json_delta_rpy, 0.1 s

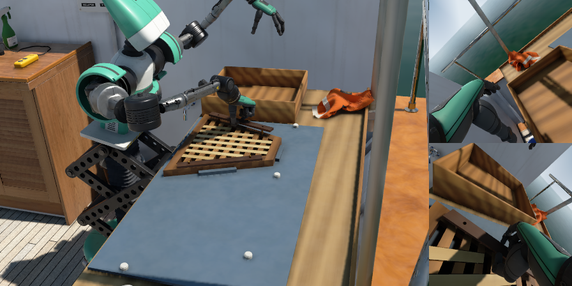R 473 13 899, 3 1 -100, 33 94 2, 10, tips 17 29 107, 18 64 108, 7 45 64, -10 42 57, -22 41 52. L 462 473 1101, 0 0 -100, -100 0 0, 96, tips 15 12 123, 21 -106 124, 4 -106 125, -12 -107 122, -28 -104 102. Base. Camera 923 -1483 1677, -31 82 -48, 95 32 -6

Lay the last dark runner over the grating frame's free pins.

{"right": {"position": {"x": -0.1, "y": 0.1, "z": -0.4}, "rotation": {"roll": 0.0, "pitch": 0.0, "yaw": -0.5}, "grip": 0.00}}
